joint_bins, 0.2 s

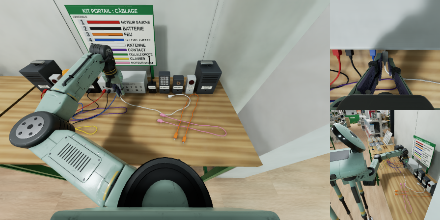R joints -70 94 81 83 -92 -95 -13, 753 276 48, 9 -1 -100, 0 -100 0, 14. Torso joints 580. Base. Head 0 50. Camera 233 0 505, 64 0 -77, 0 -100 0

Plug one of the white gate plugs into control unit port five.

132 128 128 123 129 128 129 0 128 128 128 128 128 128
